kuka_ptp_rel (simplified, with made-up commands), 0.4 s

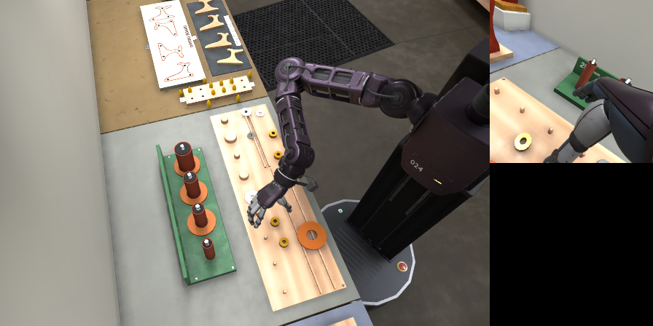R joints 40 73 -59 131 32 -59 89, 446 -214 113, 14 31 -94, 96 -28 5, 81, tips 13 -17 100, 17 92 103, 3 96 102, -10 96 99, -23 94 81. Torso joints 693. Base. Camera 761 17 1028, -35 -39 -85, -75 66 1

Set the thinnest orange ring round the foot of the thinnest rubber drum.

PTP_REL {A1 -5.13, A2 -5.33, A3 -5.16, A4 6.68, A5 -8.21, A6 -1.62, A7 -5.66}
